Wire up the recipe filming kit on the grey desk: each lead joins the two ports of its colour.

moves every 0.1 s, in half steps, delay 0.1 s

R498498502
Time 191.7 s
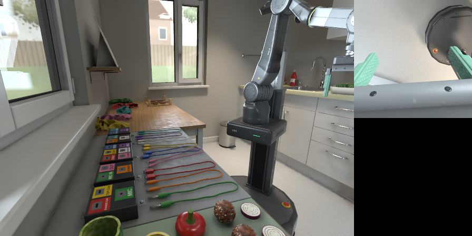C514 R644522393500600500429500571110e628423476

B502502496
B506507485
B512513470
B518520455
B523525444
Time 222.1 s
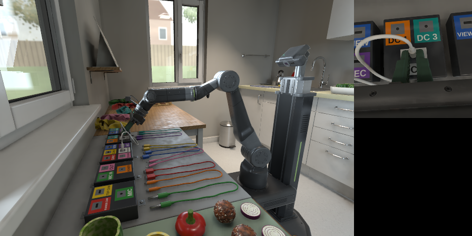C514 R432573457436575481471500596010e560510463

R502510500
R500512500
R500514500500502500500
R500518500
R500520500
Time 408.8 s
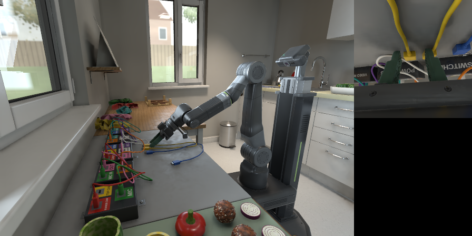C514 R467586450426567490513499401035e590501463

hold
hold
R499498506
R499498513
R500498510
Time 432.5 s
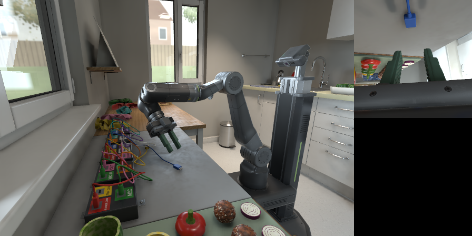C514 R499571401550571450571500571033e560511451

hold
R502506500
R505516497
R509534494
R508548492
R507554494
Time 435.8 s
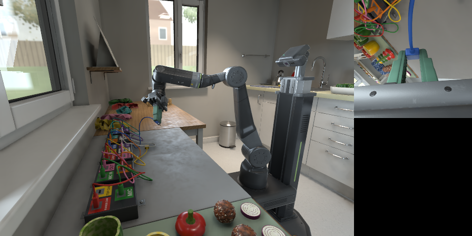C514 R477552440499570429535567566019e571505468

R450480599507498540500
R445482594509498539500
R438484589511498541500
R430486581516498544500
R423486570520498543500
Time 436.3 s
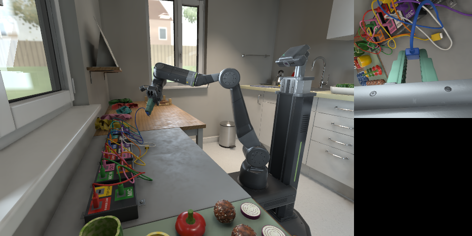C514 R459547468472571435504568573019e566508476

R413488554525498542500
R407492541529498541500
R401498526533496540500
R399502516535496537500
R399512506538498535500
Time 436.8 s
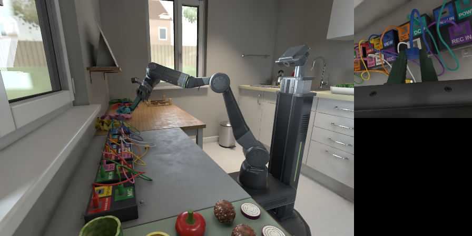C514 R434546479448571453479543588019e553514477

R403524497542498532500
R412544491545496527500
R426562490542498522500
R449574491530500514500
R472574492518500508500
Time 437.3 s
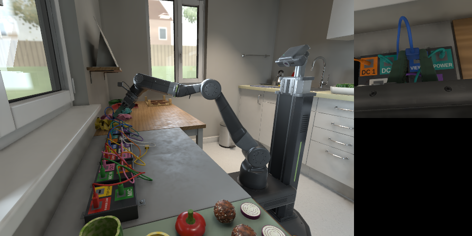C514 R412560478433571477471504596019e543521472

R489558494
R497538497
R502518498502500500500
hold
R502498498500500500500
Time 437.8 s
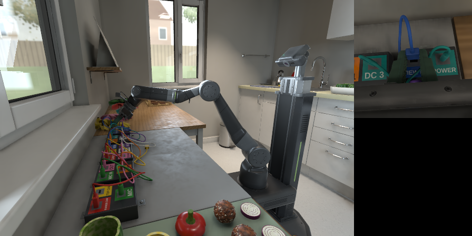C514 R410569477432571480471499596019e541521470

hold
R502498500
R504502499
R504506501
R504508501
R504508499
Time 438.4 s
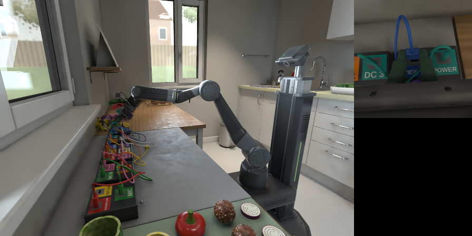C514 R411570477432571480471500596019e542521471

R504508499
R502508500
R502508500
R502510500
R502510500
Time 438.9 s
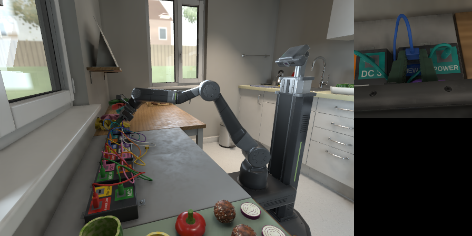C514 R411573477432571480471500596019e542521471

R502510500
hold
R502508500
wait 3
R502510500
R502516500
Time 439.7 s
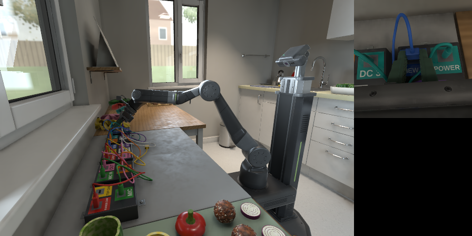C514 R411573477432570480471499596019e542521471

R502518500
R502520500
R502524500
R502526500499500496500
R502526500
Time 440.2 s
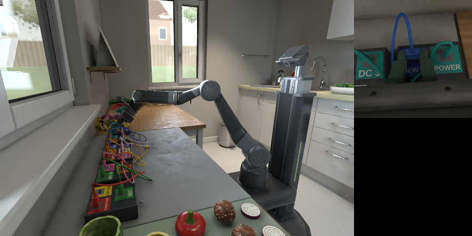C514 R411575477431569480471499596019e542521471

R502522500
hold
hold
R502510500500500498500
R502500500500500500511
R502498500
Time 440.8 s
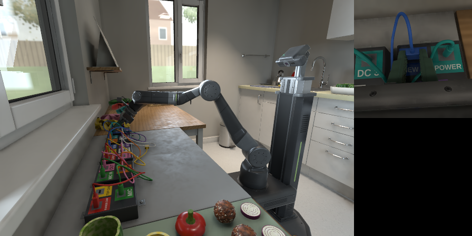C514 R411575477431569480471499596019e542521470

hold
hold
hold
hold
R504498501
R511490502
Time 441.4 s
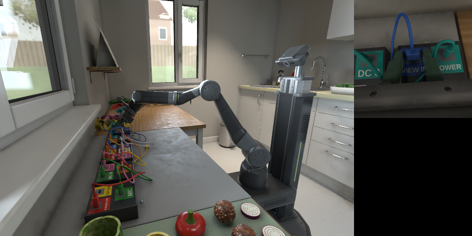C514 R411575477431570480471499596030e542521470

R522478506
R541454511
R561432517
R585416522502500502500
R601414523507498503500
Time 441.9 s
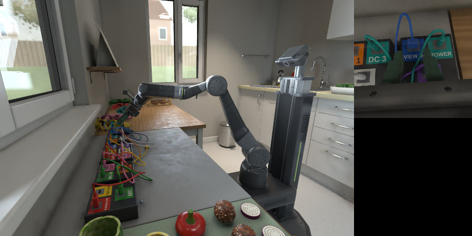C514 R424562481431569480471498596030e555512472

R604426518526494505500
R599446513547490508500
R589460505562486505500
R582468499570484501500
R574478490572484494500
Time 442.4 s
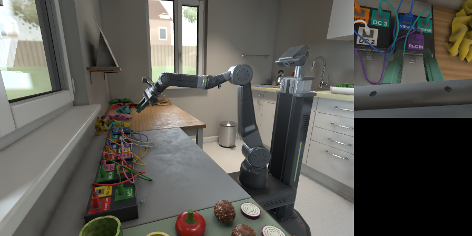C514 R449547484428569503463457582030e583502468

R569484481575484488500
R561494468573484480500
R552502456572484472500
R541510444568484465500
R533516434563484460500
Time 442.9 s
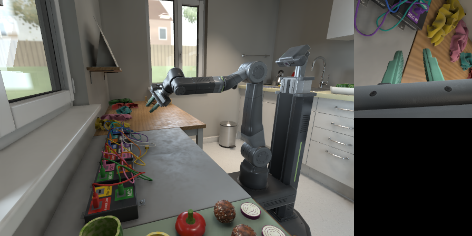C514 R465546475439569539440427534030e591500464

R527524429555486453500
R523526425550486448500
R516530425545486443500
R512534426542486438500
R505540429535486433500
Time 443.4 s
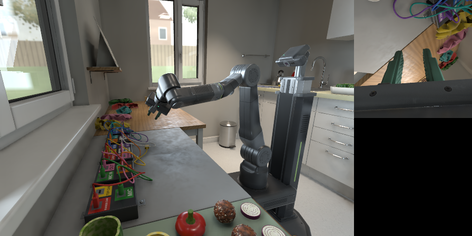C514 R470553456465568565409459495030e575505451

R498546435527486435500
R487558448517490447500
R479562462508494463500
R479550478502498481500
R485532489
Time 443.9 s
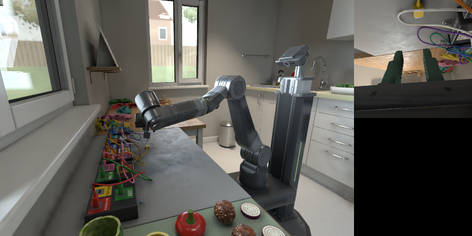C514 R467567443488567573401500484030e558515438

R493514497500500500500
R498504500
hold
hold
R500504498
R499512496500500500497
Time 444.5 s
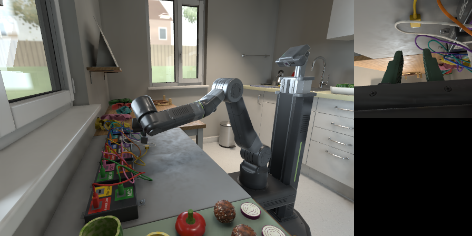C514 R466570442488567573401500484030e555518436

R496524493
R496532491
R496540491500502502500
R499544494
R499544496
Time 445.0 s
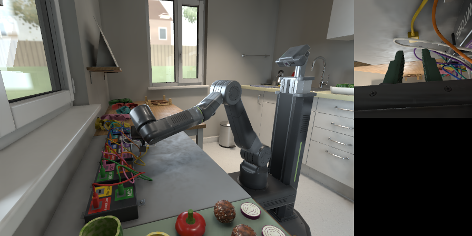C514 R464578440489567574401500485027e553520434

R500540498
R500530500
R500516502
R502506502
hold
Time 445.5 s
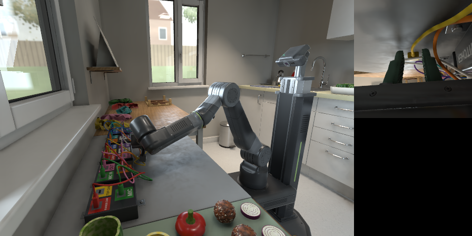C514 R464586440488567574401500485027e551522433

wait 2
R500498502
R499498506
R498498511
R499498513
R501498512
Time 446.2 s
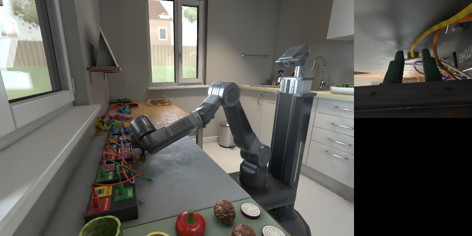C514 R464586441488567574401500485027e551522434

R501500512
R499500513
R499500515
R501498514
R501498512
